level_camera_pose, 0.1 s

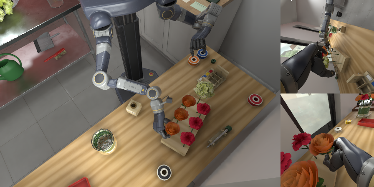R 107 951 265, 64 66 -39, -50 -3 -87, 0, tips 18 36 106, 20 53 108, 7 43 67, -10 40 60, -20 39 54. L 285 830 703, 12 76 -64, 85 25 46, 48, tips 15 -4 125, 15 -90 126, 6 -44 74, -10 -41 66, -21 -39 60. Base. Camera 1938, -5 88 47, 100 6 0
R527738316564566461450497413000t500500500i500500500m500500500r500500500l500500500 L571707426512576436585525546048t500500500i500500500m500500500r500500500l500500500 B500500500

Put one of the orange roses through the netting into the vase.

R527731316t500504498i500497498l500501500
